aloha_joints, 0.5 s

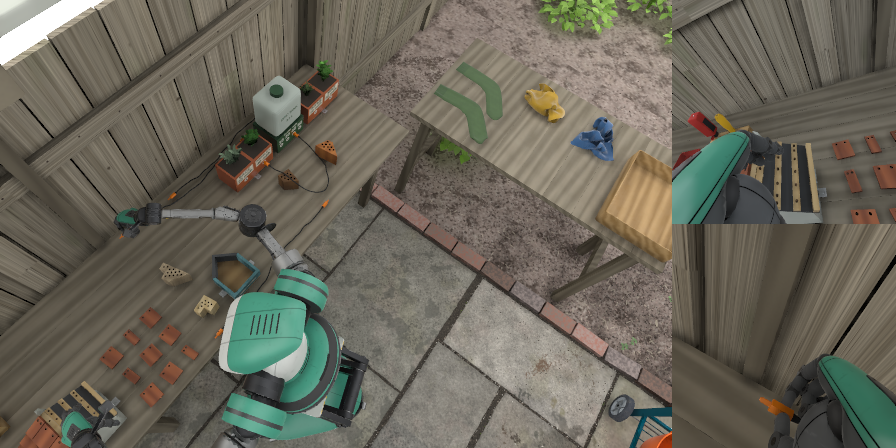R joints 110 39 -84 64 -106 54 -132, 781 -225 122, 17 31 -94, 97 -23 10, 0, tips 19 36 106, 18 58 109, 6 44 65, -10 41 58, -21 40 53. L joints 112 75 -47 102 95 -98 33, 490 336 307, -1 -23 -97, -100 1 1, 96, tips 15 12 123, 21 -106 124, 4 -106 125, -13 -107 122, -28 -104 102. Torso joints 124. Base. Camera -45 193 1678, 6 -42 -91, -95 -31 8
[1.952, 1.310, -0.820, 1.786, 1.652, -1.719, 0.582, 1.00, 0.015, 0.012, 0.123, 0.021, -0.106, 0.124, 0.004, -0.106, 0.125, -0.013, -0.107, 0.122, -0.028, -0.104, 0.102, 1.926, 0.685, -1.468, 1.117, -1.848, 0.943, -2.308, 0.00, 0.019, 0.036, 0.106, 0.018, 0.058, 0.109, 0.006, 0.044, 0.065, -0.010, 0.041, 0.058, -0.021, 0.040, 0.053, 0.124, 0.000, 0.000, 0.000]

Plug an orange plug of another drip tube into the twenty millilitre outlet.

[1.955, 1.309, -0.819, 1.785, 1.652, -1.722, 0.582, 1.00, 0.015, 0.012, 0.123, 0.021, -0.106, 0.124, 0.004, -0.106, 0.125, -0.013, -0.107, 0.122, -0.028, -0.104, 0.102, 2.015, 0.812, -1.338, 1.188, -1.624, 0.881, -2.490, 0.00, 0.022, 0.061, 0.087, 0.025, 0.030, 0.085, 0.006, 0.044, 0.064, -0.010, 0.042, 0.056, -0.022, 0.042, 0.051, 0.123, 0.000, 0.000, 0.000]
